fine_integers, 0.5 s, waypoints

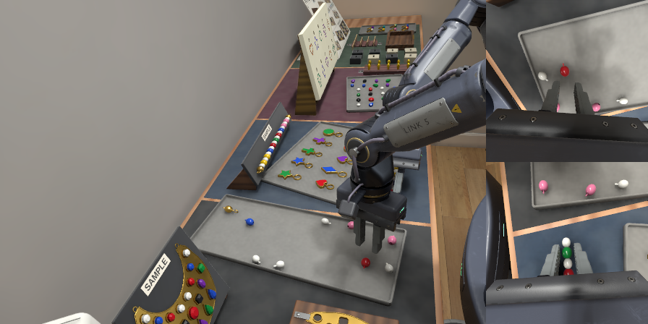R 348 -11 857, -3 57 -82, 100 4 0, 23. L 340 170 888, 0 -1 -100, 97 -23 0, 23. Base. Camera 205 719 1440, 49 -69 -53, -85 -50 -14
34817,-1122,85658,-18283,-19093,-5717,2267,34001,16996,88809,24571,19480,-34,2343,0,0,0

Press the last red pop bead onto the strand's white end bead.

34830,-1135,85654,-18282,-19091,-5718,2267,33890,18508,88549,21238,23073,-70,2343,0,1,-1
